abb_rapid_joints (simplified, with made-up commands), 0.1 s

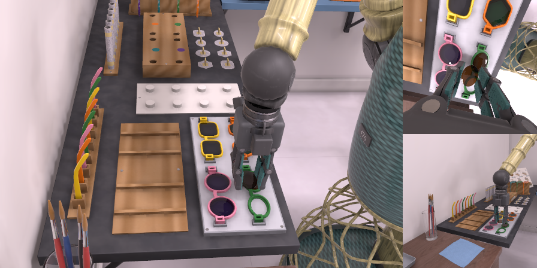R joints 155 -4 46 116 -22 -46 151, 509 150 58, 0 -1 -100, -100 1 0, 33. Torso joints 422. Camera 695 738 640, -11 -77 -63, -99 9 6
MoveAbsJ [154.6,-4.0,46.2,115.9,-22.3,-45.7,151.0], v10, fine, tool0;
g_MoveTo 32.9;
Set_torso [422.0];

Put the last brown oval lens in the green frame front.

MoveAbsJ [154.2,-7.2,48.6,114.7,-21.0,-44.7,153.3], v300, fine, tool0;
g_MoveTo 29.4;
